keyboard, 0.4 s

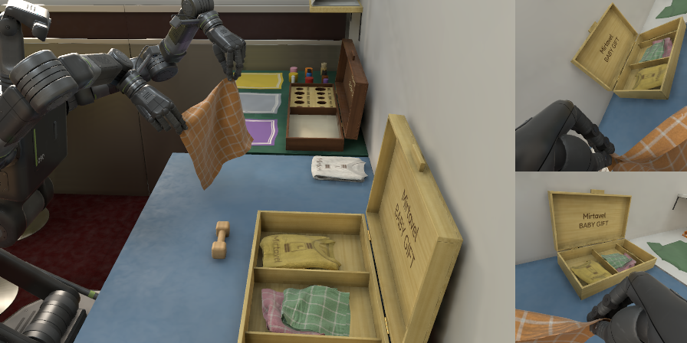R -206 506 1197, 46 87 20, 55 -10 -83, 0, tips 16 43 124, 25 49 125, 6 46 125, -10 43 56, -22 42 51. L -78 423 1371, 16 99 -4, -70 14 70, 0, tips 13 -38 125, 23 -47 124, 7 -51 125, -10 -43 55, -22 -42 51. Base. Camera 1561, -1 47 88, 100 1 0

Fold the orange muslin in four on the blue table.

R> a35 r12 w11 k4 j6 L> a6 f18 w4 k4 e6 j6
